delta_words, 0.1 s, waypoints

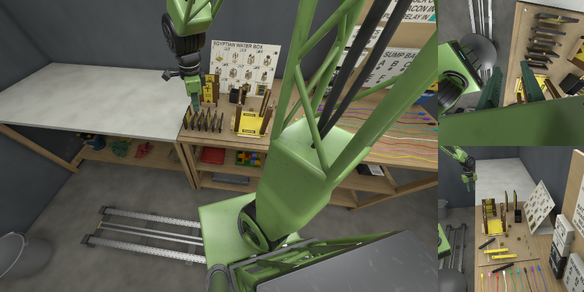R -92 376 468, 0 100 0, -25 0 97, 36. Camera 599, 0 81 59, 100 0 0

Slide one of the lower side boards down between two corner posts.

R left 4 down 4 away 6 ccw 3 close 12
